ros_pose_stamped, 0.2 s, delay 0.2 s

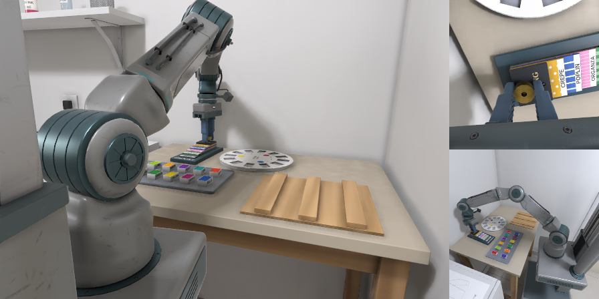R 705 2 51, 0 -1 -100, -94 35 0, 23. Base. Camera -296 -246 255, 96 18 -23, 19 -98 1
pose: {position: {x: 0.7050, y: 0.0016, z: 0.0509}, orientation: {x: 0.569, y: -0.822, z: 0.003, w: 0.004}}
gripper: {position: 0.0234}
base: {forward: 0.0000, left: 0.0000, turn_left: 0.000}

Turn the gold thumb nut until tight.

pose: {position: {x: 0.7050, y: 0.0023, z: 0.0518}, orientation: {x: 0.498, y: -0.867, z: 0.006, w: 0.003}}
gripper: {position: 0.0396}
